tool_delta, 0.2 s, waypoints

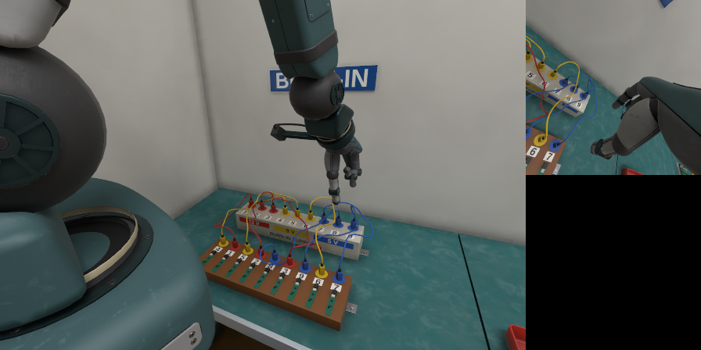R 156 246 479, 10 99 -4, 64 -3 77, 44, tips 15 6 124, 15 88 125, 7 43 74. Base. Camera 508, -2 39 92, 100 6 0

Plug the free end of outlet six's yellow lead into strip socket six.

R521488506496492483481t500514500i500487500m500500500 B500500500
